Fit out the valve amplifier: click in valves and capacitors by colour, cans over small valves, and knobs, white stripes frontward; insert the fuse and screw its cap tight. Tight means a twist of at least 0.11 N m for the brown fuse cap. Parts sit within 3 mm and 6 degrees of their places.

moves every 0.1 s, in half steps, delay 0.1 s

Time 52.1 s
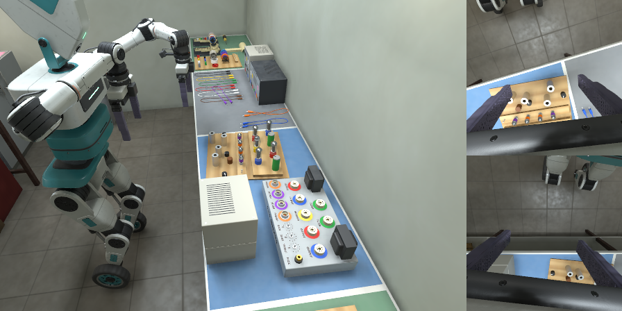C540 R410645460500600500501500600128e384590391 L447662545500600500501500600128e400602603

hold
B500500496
B500500485
B500500471
R500500498 B500500458
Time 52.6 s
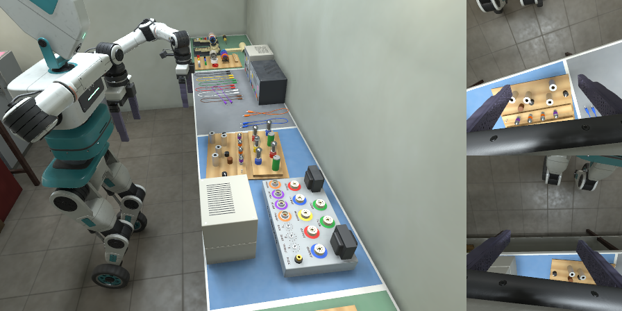C540 R408644458500600500504500600128e382590390 L448662541500600500504500600128e402602602

L501500496 B500500446
R500500498 B500500437
B500500430
B500500427
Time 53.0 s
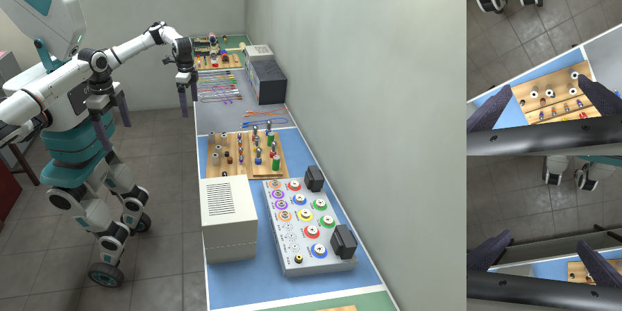C540 R401645446500600500519500598128e364590382 L452662523500600500518500598128e417602588

B500500427
B500500430
B500500436
B500500445
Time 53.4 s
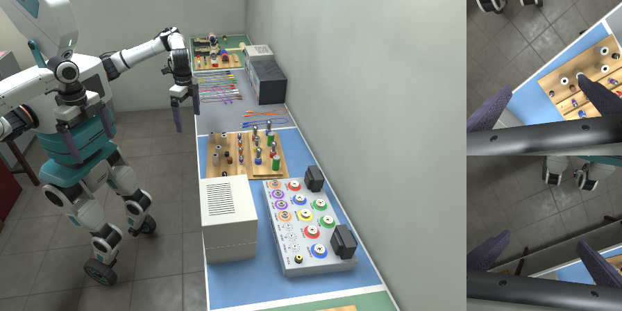C540 R385645429500600500542500591128e336590377 L454662491500600500542500591128e434602566

B500500456
B500500468
L500500502 B500500482
B502500494
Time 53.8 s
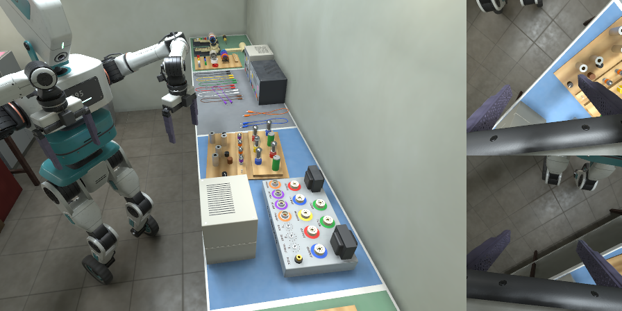C540 R376645423500600500553500585128e319590377 L451662476500600500552499585128e442602551

R502500501 L501500504 B510500500
B523500501
B536500500
B547500500
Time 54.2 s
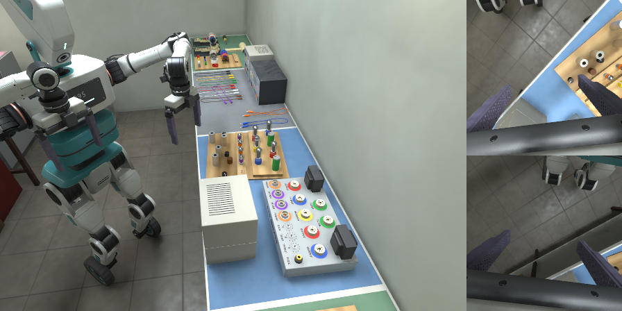C540 R381644420500600500553500585128e322590374 L456661473501600500553500585128e446602548

B554500499
B560500499
R500500500 B563500499
B563500500
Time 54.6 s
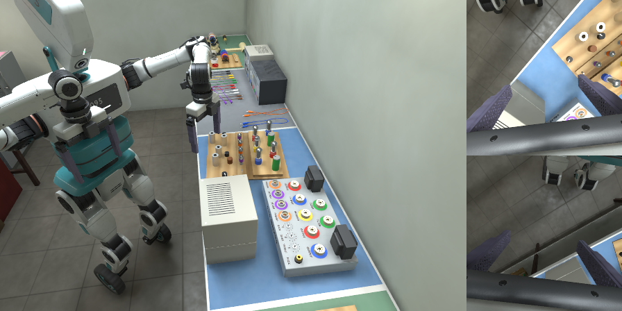C540 R402644406500600500553500585128e341590362 L477661459501600500553500585128e465602535

B561500500
B556500499
B548500499
B539500500
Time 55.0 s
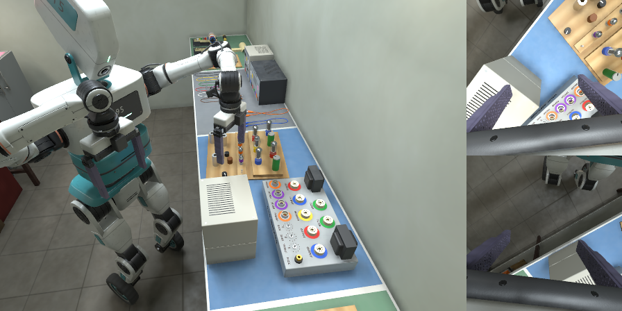C540 R424645392500600500553500585128e363590348 L500662445500600500553500585128e488602521

B528500500
B515500500
B504500501
B499500505
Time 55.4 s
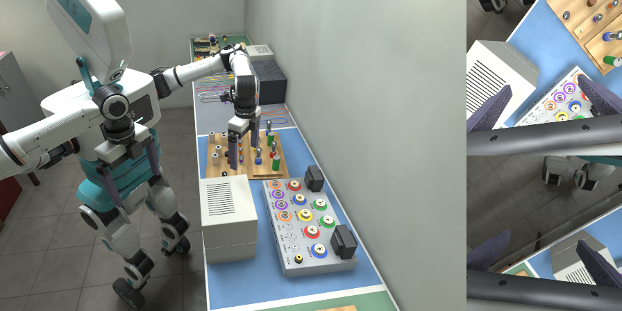C540 R433645387500600500553500585128e374590341 L509662439500600500553500585128e499602514

B499500511
B500500517
B501500524
B501500530
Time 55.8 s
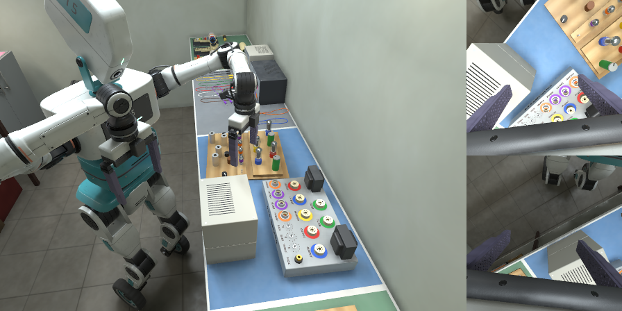C540 R435645389500600500550500587128e378590341 L509662445500600500550500587128e498602517

R500500502 B500500536
L500500502 B500500541
B500500546
B500500551
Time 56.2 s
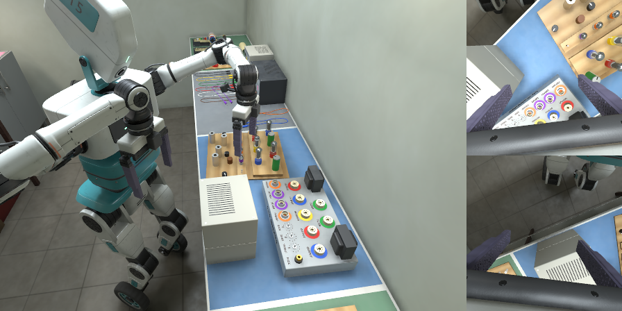C540 R444645396500600500540500592128e391590341 L511662459500600500539500592128e492602529

B500500557
B500500561
L500500502 B500500565
B500500569
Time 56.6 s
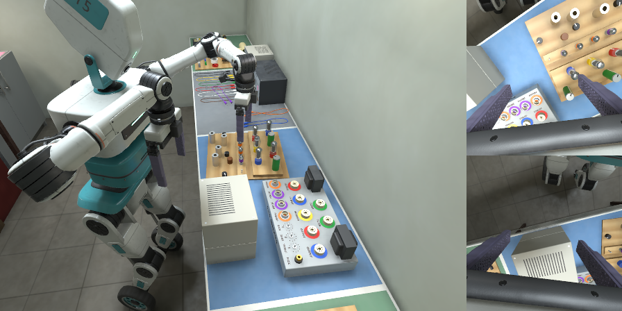C540 R455645408500600500523500597128e412590344 L510662482500600500523500597128e479602547

R500500502 B500500573
B500500575
B500500578
B500500580
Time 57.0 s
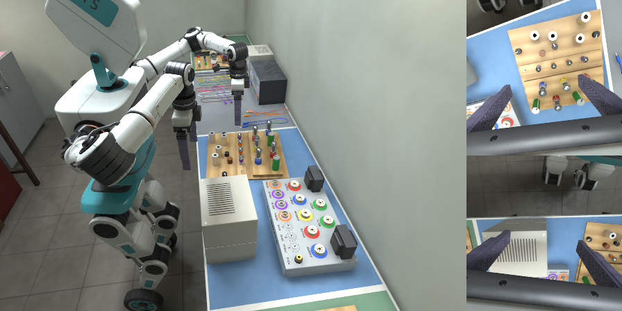C540 R467645425500600500501500600128e438590354 L503662510500600500500500600128e459602566

B500500582
B500500583
B500500584
B500500585
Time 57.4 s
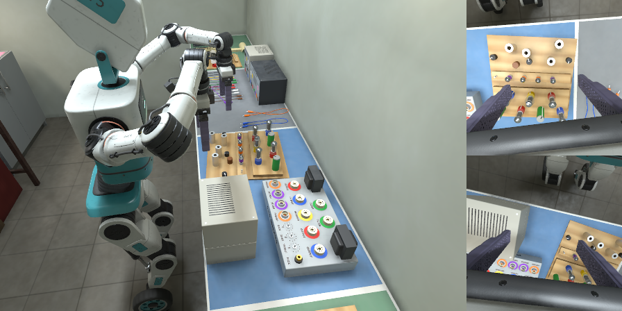C540 R474645448500600500476500597128e464590371 L488662539500600500475500597128e432602582

B500500585
B500500584
B500500583
B500500581
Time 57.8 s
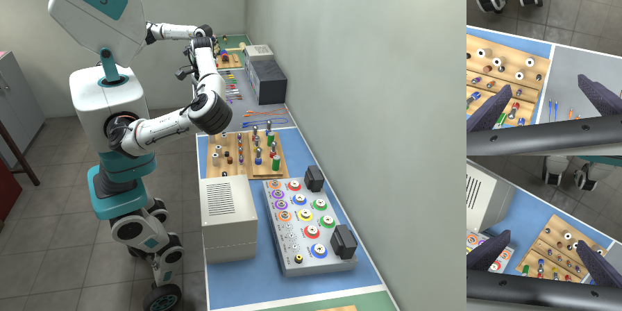C540 R476645472500600500451500587128e486590395 L466662563500600500451500587128e400602591

B500500579
B500500577
B500500574
B500500571
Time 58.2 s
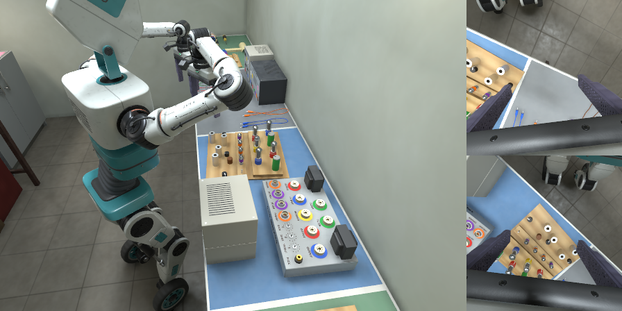C540 R472645494500600500432500573128e500590423 L440662580500600500432500573128e370602591

B500500567
B500500564
B500500559
B500500554
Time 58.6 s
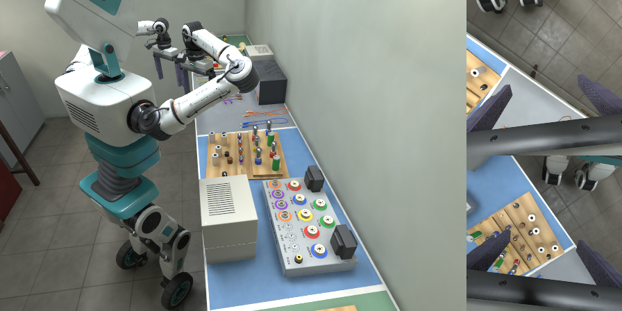C540 R465645509500600500420500560128e507590448 L419662589500600500420500560128e344602586

R502500500 B500500549
B500500544
L502500500 B500500539
B500500533
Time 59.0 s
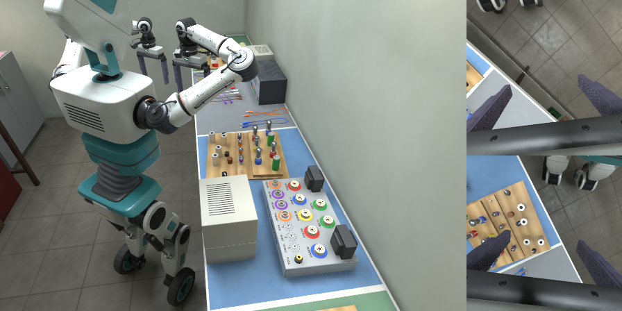C540 R457645522500600500411500546128e508590467 L398662593500600500411500545128e326602578

B500500527
B500500521
B500500515
R501500498 L502500500 B500500509
